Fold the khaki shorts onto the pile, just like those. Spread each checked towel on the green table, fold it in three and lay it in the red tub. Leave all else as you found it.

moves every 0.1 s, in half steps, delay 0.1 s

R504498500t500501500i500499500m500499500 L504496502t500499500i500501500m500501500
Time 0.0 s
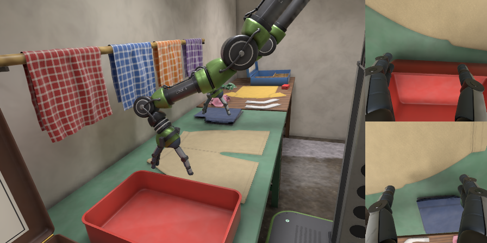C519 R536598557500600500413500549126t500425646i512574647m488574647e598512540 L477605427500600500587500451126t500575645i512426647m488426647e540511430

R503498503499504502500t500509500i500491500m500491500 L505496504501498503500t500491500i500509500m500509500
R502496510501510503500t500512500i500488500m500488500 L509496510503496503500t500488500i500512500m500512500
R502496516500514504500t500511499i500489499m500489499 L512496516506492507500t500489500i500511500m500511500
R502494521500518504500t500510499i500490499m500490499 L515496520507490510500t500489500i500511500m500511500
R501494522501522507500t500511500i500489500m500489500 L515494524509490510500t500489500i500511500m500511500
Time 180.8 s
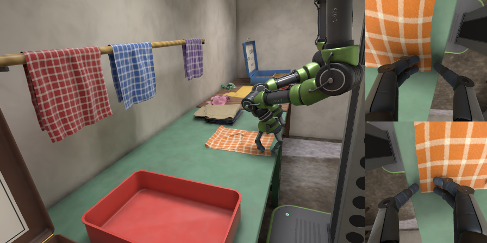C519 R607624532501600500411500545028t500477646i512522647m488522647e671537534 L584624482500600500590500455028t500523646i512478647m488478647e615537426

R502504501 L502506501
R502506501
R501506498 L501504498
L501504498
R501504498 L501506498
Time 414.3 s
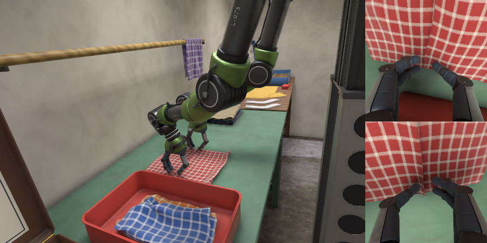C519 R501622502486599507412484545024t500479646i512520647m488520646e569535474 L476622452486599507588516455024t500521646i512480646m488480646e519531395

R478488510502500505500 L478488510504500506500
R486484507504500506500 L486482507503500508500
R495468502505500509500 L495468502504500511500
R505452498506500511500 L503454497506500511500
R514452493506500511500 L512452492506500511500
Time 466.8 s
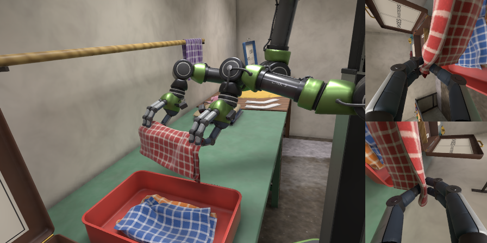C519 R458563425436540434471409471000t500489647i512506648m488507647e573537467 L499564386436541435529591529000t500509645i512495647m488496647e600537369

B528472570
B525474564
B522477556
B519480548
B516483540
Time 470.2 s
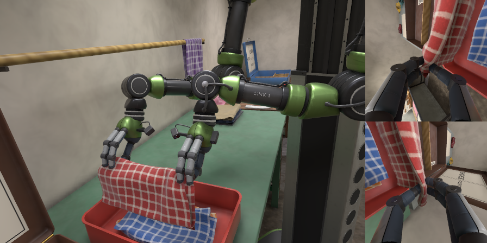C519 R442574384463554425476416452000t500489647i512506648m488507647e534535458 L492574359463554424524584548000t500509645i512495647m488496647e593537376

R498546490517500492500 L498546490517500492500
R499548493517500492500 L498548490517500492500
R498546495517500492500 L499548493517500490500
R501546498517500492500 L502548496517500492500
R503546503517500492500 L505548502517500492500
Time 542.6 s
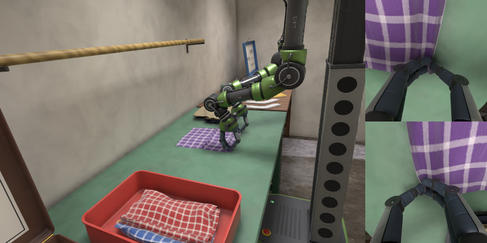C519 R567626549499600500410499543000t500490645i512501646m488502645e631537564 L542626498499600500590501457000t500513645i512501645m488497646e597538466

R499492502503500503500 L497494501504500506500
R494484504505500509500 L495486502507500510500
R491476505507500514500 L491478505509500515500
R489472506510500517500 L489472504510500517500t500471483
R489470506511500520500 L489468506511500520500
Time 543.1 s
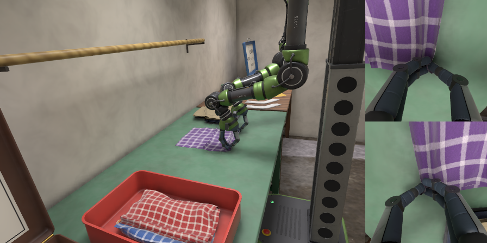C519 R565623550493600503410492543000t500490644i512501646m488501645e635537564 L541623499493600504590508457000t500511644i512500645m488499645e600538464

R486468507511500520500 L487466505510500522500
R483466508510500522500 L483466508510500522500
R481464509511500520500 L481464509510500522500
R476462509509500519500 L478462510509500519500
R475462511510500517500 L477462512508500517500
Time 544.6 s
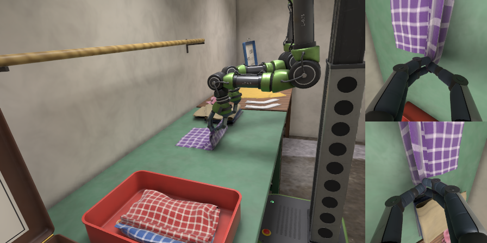C519 R547601558460590519419456538000t500490644i512501646m488501645e640538565 L523601507459589519581545462000t500511644i512500645m488499645e606537461

R451468522505498509500 L453466523503500508500
R451474522505498509500 L453474523503500508500
R451484522 L453484523
R451494522 L451494522
R450506524500500500500 L450506524500498500500
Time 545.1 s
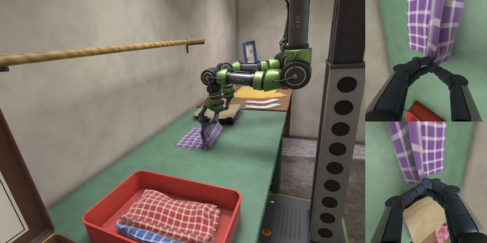C519 R536596563456587521420451536000t500490644i512501646m488501645e633537564 L513596512456587521579549463000t500511644i512500645m488499645e599538465

R449516526499500497500 L450516524499498497500
R447524525498500495500 L450524524498498495500
R451530522498500495500 L451528522498500495500
R454532521498500495500 L455530522498500495500
R458532521497500497500 L458532521
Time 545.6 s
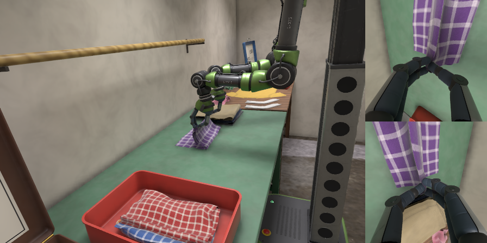C519 R526601567458589520419454536000t500490644i512501646m488501645e621535565 L503601516458589519581546463000t500511644i512500645m488499645e588538471

R461534520497500497500 L461532520499500497500
R463534519 L463534519499500497500
R464536517499498497500 L467536516
R467538516 L469538517499500497500
R469538515499498497500 L469538515
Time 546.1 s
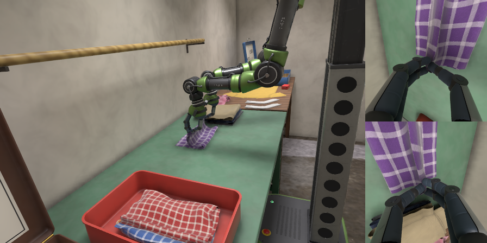C519 R518608571460590518418456536000t500490644i512501646m488501645e610531566 L495608520460590519582544463000t500511644i512500645m488499645e579536476

R472536514499500497500 L472536514499500497500
R472534514 L473534512
R475532513 L475532513
R475532511498500499500 L475532511498498499500
R477530512 L477530512
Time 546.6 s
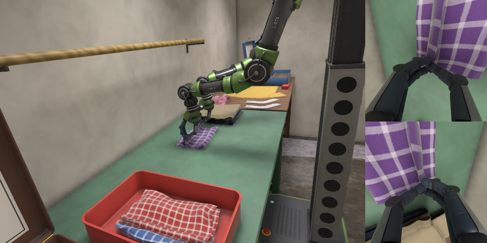C519 R512616574461591518417458537000t500490644i512501646m488501645e600526567 L489616523461590518582543463000t500511644i512500645m488499645e570533480

R478528510 L478526510
R480526511 L480526511500500500500
R483524510 L483522510
R485520509 L485520509
L491512505
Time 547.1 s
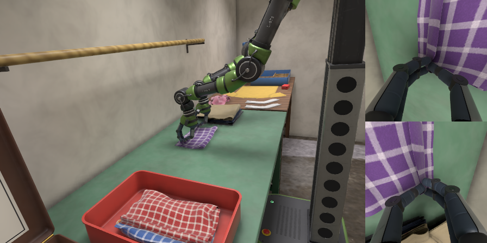C519 R507621576462591517417458537000t500490644i512501646m488501645e589519568 L485621525461591518583542463000t500511644i512500645m488499645e563531484

L497506503
R502500501
hold
hold
hold
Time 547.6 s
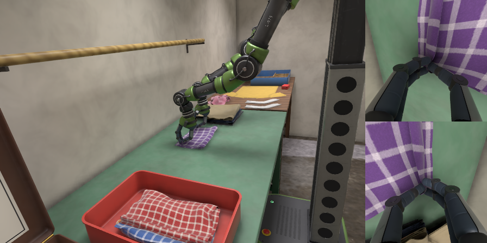C519 R507622576462591517417458537000t500490644i512501646m488501645e586516569 L484622525461590518583543463000t500511644i512500645m488499645e562530485

hold
hold
hold
R506496501
hold
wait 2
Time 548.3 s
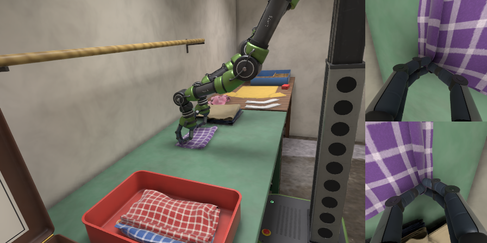C519 R507622576462591517417458537000t500490644i512501646m488501645e587517569 L484622525461591518583543463000t500511644i512500645m488499645e562530485

R502498501
hold
hold
R502496501501500503500t500525485i500482489m500483490 L500498500t500476486i500517489m500516490
R499496502t500509494i500499496m500499497 L497498501501500503500t500491495i500501497m500500497
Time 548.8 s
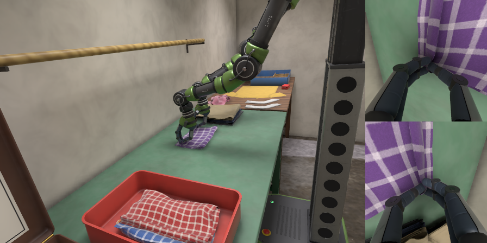C519 R507622576462591517417458537000t500490644i512501646m488501645e587517569 L484622525461591518583542463000t500511644i512500645m488499645e562530485

R499496502503500503500t500490500i500516500m500518501 L497496503502500505500t500509500i500481501m500482501
R497496503502500505500t500483502i500523502m500524502 L497496503t500517502i500475502m500476502
R497496503502500505500t500481503i500525502m500524502 L497496503502500505500t500519503i500475502m500476502
R497494503502500505500t500489501i500514501m500512501 L497496503502500505500t500510502i500487501m500487501
R497494503502500505500t500497500i500505500 L497496503502500505500t500503500m500496500
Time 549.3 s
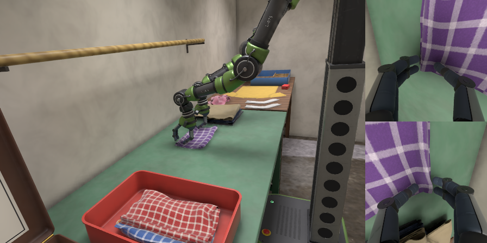C519 R506622577459589518418455536036t500473646i512526647m488526647e588518569 L483622526459589519581545463036t500527646i512474647m488474647e562530484

R498496504502500505500 L495496502504500506500
R497496503502500505500 L495496502
R497496503502500505500 L495494502502500505500
R497494503502500505500 L496494505502500505500
R497494503502500505500 L496494505502500505500
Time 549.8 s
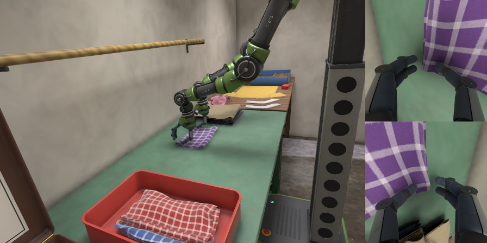C519 R504621577456588520420452536036t500473645i512526647m488526647e589519568 L481621526456587520580549464036t500527645i512474647m488474647e563531484

R494494504502500505500 L493496506502500505500
R490494507504500506500 L491496505502500505500
R490496509504498506500 L489496506502500505500
R486494511504498506500 L487496510502500505500
R484494512503500508500 L484494511504498506500
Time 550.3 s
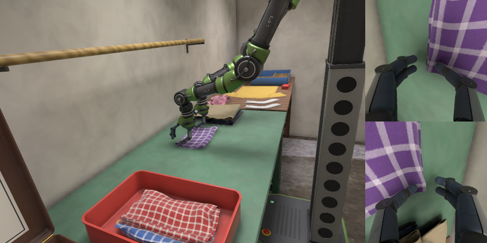C519 R502621579453585521422448534036t500473645i512526647m488526647e589519569 L479621527453586521578552465036t500527645i512474647m488474647e563530484

R482492512503500508500 L482494512503498508500
R481492513503500508500 L482492512503500508500
R479490513503500508500 L479492513503500508500
R479488513504500511500 L479488513505500509500
R482484512504500511500 L479484513505500509500
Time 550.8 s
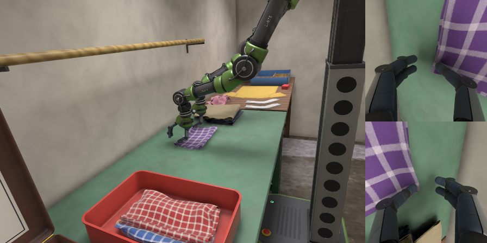C519 R497619581448582523425443533036t500473645i512526647m488526647e586517569 L475619530448583523576556467036t500527645i512474647m488474647e561529485

R490474507 L488474508
R501464503501500503500 L499464502
R513454495499500497500 L513454495498500499500
R525450489498500495500 L523450488497500497500
R533456484495500491500 L531458483495500491500
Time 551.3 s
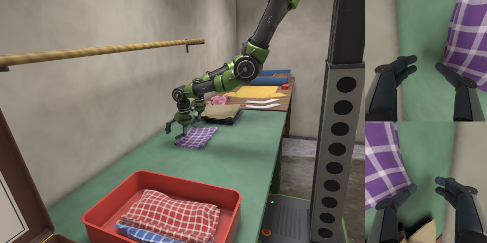C519 R497613582447581524425442533036t500473645i512526647m488526647e593522569 L474613530447581524575558467036t500527645i512474647m488474647e564531484

R539466480494500489500 L537468481494500489500
R545476476493500486500 L545478478494500484500
R553484475494500484500 L551484474494500484500
R559488471494500484500 L559488471492500483500
R561490470492500483500 L561490470492500483500
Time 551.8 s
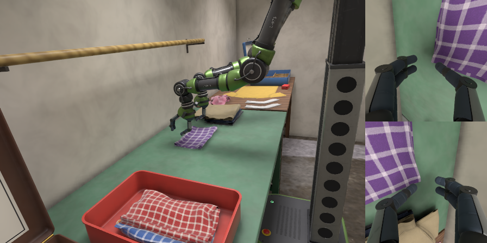C519 R506608577455587520421450535036t500473645i512526647m488526647e601526568 L483608526455587520580549465036t500527645i512474647m488474647e569533481

R563492471492500483500 L561492470492500483500
R560494474492500483500 L559494471492500483500
R557498475494500484500 L555498474494500484500
R552502477494500484500 L553500475493500486500
R549506478493500486500 L552506477493500486500
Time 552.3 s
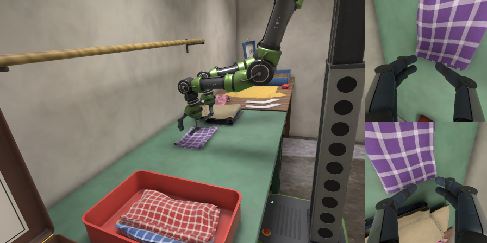C519 R518607572465592516416461537036t500473645i512526647m488526647e607530567 L494608520465592516584539463036t500527645i512474647m488474647e575535478

R546508479493500486500 L551508479493500486500
R546512481495500487500 L547510482493500486500
R545514483495500487500 L545512483495500487500
R541516486495500487500 L545514483495500487500
R539516487494500489500 L542516484496498489500
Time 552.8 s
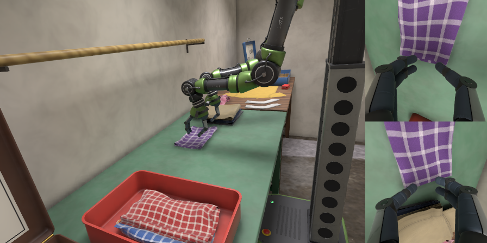C519 R526610568473596512413470538036t500473645i512526647m488526647e610531566 L504610516474596512588529461036t500527645i512474647m488474647e578536476

R536516488494498489500 L539516487496498489500
R533516489495498491500 L534518487495498491500
R531516490497498492500 L532516488495500491500
R527516492497500492500 L529516489497500492500
R519510496 L520510494498500495500
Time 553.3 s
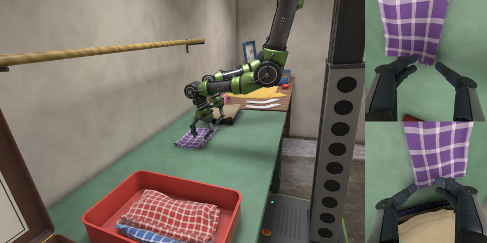C519 R533614565479597509410477538036t500473645i512526647m488526647e612532566 L510614513480597509589522461036t500527645i512474647m488474647e581536475

hold
hold
R503500499
L503498499
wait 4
L503500499
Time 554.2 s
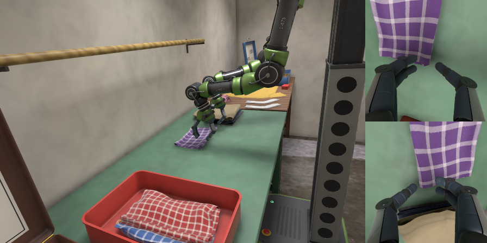C519 R534614565481598509410479539036t500473645i512526647m488526647e612532566 L512614513481598509590521461036t500527645i512474647m488474647e581537475

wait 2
R502504501499500497500 L500506500499500497500
R499512502497500497500 L499512502498502495500
R499522502496502494500 L494520504496502494500
R497528503497502492500 L491526505495502491500
R497530503495502491500 L491530505495502491500
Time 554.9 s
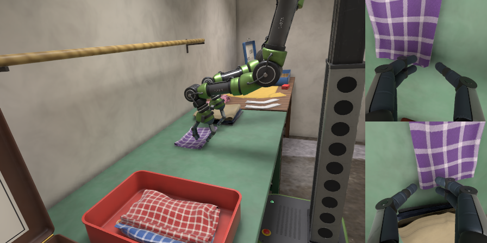C519 R534617565484598507410482540036t500473645i512526647m488526647e608530566 L511617513484598507590517460036t500527645i512474647m488474647e578536477

R497530503495502491500 L490530507495502491500
R499528502495502491500 L493528506497502492500
R501522503497502492500 L494522504496502494500
R501514503 L497514501
L500506500
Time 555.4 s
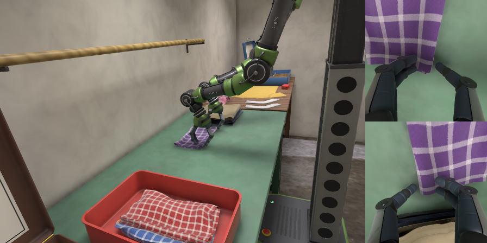C519 R533623566490599505410489541036t500473645i512526647m488526647e600526567 L509623514489599504590511459036t500527645i512474647m488474647e571534481

hold
hold
R503498499
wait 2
R503500499 L502500501
R502502501 L502502501
R502504501 L502504501
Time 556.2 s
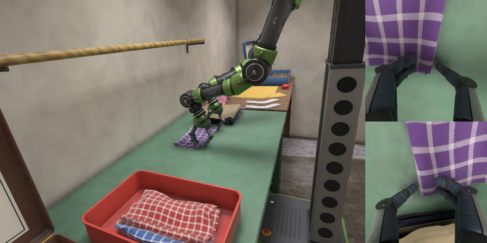C519 R533623566490599505410489541036t500473645i512526647m488526647e600526567 L509623514490599504590511459036t500527645i512474647m488474647e570533481

R502504501 L502506501
R502504501 L502506501
R500504500 L503506499
R500504500 L503504499
R500504500 L501504498
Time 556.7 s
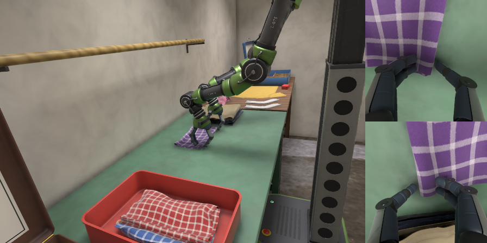C519 R533624566490599505410489541036t500473645i512526647m488526647e598525567 L509625514490599504590511459036t500527645i512474647m488474647e569533481

L500502500
hold
hold
hold
Rt500505500i500495500m500495500 Lt500496500i500505500m500505500
R499498502 L497500501
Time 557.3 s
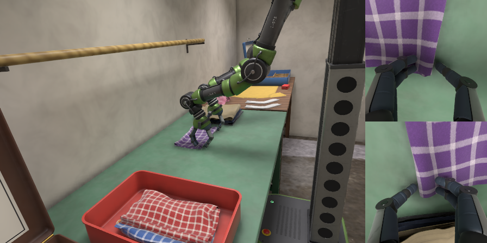C519 R533625566490599505410489541034t500474645i512525647m488526647e598525567 L509625514490599504590511459035t500527645i512475647m488475647e569533481

R497498503t500505500i500495500m500495500 L494500504t500496500i500505500m500505500
R494498504t500505500i500495500m500495500 L494500504t500496500i500505500m500505500
R494498504t500505500i500495500m500495500 L494498504t500496500i500505500m500505500
R494500504t500505500i500495500m500495500 L494498504t500496500i500505500m500505500
R491500505t500505500i500495500m500495500 L492500503t500496500i500505500m500505500
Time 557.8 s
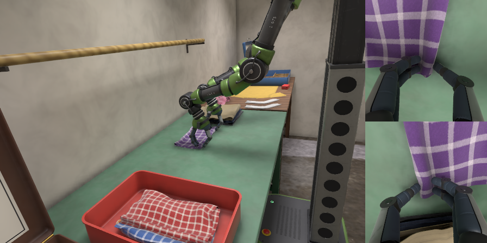C519 R531625567490599505410489541019t500482646i512518647m488518647e596524568 L508625515490599504590511459021t500520645i512482647m488482647e567532482

R491502505t500505500i500495500m500495500 L492500503t500496500i500505500m500505500
R494502504t500505500i500495500m500495500 L494502504t500496500i500505500m500505500
R494502504t500506500i500494500m500494500 L494504504t500496500i500506500m500505500
R493502506t500506500i500494500m500494500 L493504506t500496500i500506500m500505500
R493502506t500501499i500493499m500493499 L491504505t500495500i500506500m500506500
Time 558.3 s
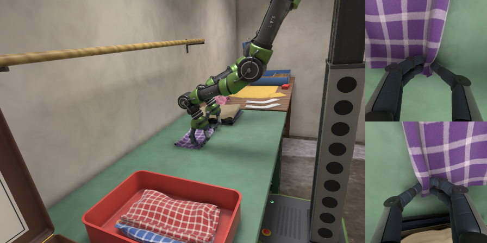C519 R530625567490599505410489541011t500486647i512514648m488512648e592521568 L506625515490599504590511459011t500517646i512489647m488488647e565531483

R493502506i500492499m500492499 L491504505i500506500m500506500
R493502506i500497499m500492499 L491504505t500500499i500507499m500506499
R494502504m500493499 L492504503t500500499i500507499m500506499
Rt500503499m500493499 L495502502i500507499m500506499
R499502502t500508497i500493497m500494497 Lt500499500m500505500
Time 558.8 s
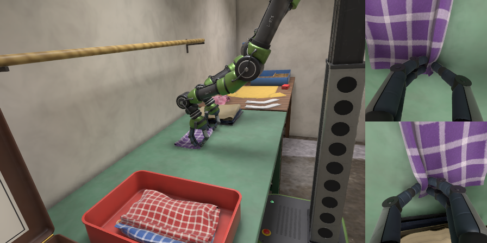C519 R528625568490599505410489541009t500483646i512511647m488506647e589519569 L505625516490599504590511459007t500520646i512496647m488495647e563530484

Rt500519491i500484493m500486493 Li500502499m500503500
Rt500529485i500477489m500479488 L502504501t500486495i500510495m500509496
Rt500530483i500478488m500477486 L502504501500500500500t500474488i500519489m500517490
Lt500468482i500524485m500522486
Li500523486
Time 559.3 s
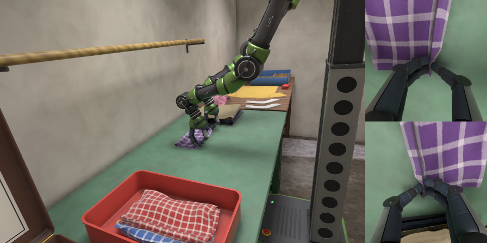C519 R527625568490599505410489541000t500487644i512504644m488504646e589519569 L504625516490599504590511459001t500517645i512499646m488499645e563530485

Lm500520488
Lt500470484
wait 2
R504494502501500503500 L501494498503500503500
R504486502504500506500 L500486500503500508500
R504476502504500511500 L500476500506500511500
R504470502506500511500 L500470500507498514500
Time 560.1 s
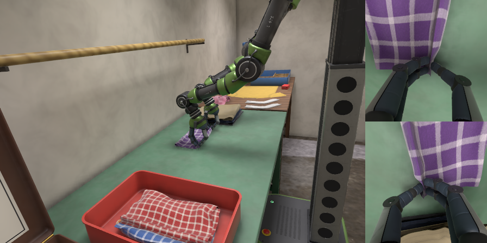C519 R527623568487599506410486541000t500487644i512504644m488505646e593522568 L504624517487599506590514459000t500517645i512499646m488499645e566532483

R501466503507500514500 L500466500507498514500
R499464502507498514500 L497464501507498514500
R497464503508498517500 L494462504508500517500
R494462504508500517500 L493462506508500517500
R490460507508500517500 L490460507508500517500
